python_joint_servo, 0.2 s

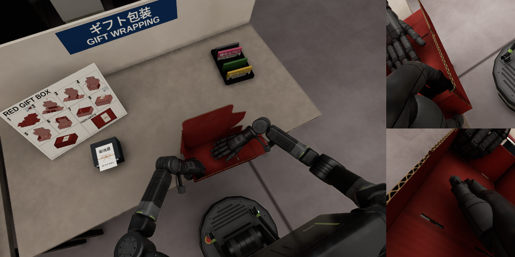R joints 26 19 -33 71 73 -70 -72, 429 -83 756, -4 15 -99, 8 99 15, 30, tips 56 104 74, 27 143 97, 4 154 102, -17 145 98, -40 123 85. L joints 54 40 -79 83 99 -62 -62, 393 142 808, -14 7 -99, 9 99 6, 30, tips 15 -29 123, 21 -73 126, 4 -74 126, -12 -74 121, -28 -74 109. Torso joints 368. Base. Camera 233 237 1818, 34 -18 -92, -44 -90 1
right.servo_j([0.452, 0.335, -0.570, 1.243, 1.277, -1.226, -1.263])
right.gripper.move(0.030)
right.move_thumb(0.056, 0.104, 0.074)
right.move_index(0.027, 0.143, 0.097)
right.move_middle(0.004, 0.154, 0.102)
right.move_ring(-0.017, 0.145, 0.098)
right.move_little(-0.040, 0.123, 0.085)
left.servo_j([0.939, 0.700, -1.380, 1.451, 1.729, -1.078, -1.079])
left.gripper.move(0.030)
left.move_thumb(0.015, -0.029, 0.123)
left.move_index(0.021, -0.073, 0.126)
left.move_middle(0.004, -0.074, 0.126)
left.move_ring(-0.012, -0.074, 0.121)
left.move_little(-0.028, -0.074, 0.109)
torso.move(0.368)
base.move(0.000, 0.000, 0.000)

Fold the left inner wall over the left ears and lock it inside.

right.servo_j([0.453, 0.336, -0.572, 1.241, 1.268, -1.225, -1.253])
right.gripper.move(0.026)
right.move_thumb(0.056, 0.103, 0.074)
right.move_middle(0.002, 0.146, 0.109)
right.move_ring(-0.018, 0.144, 0.097)
right.move_little(-0.039, 0.123, 0.085)
left.servo_j([0.985, 0.681, -1.442, 1.467, 1.661, -1.089, -0.998])
left.gripper.move(0.029)
left.move_index(0.021, -0.072, 0.126)
left.move_ring(-0.012, -0.071, 0.121)
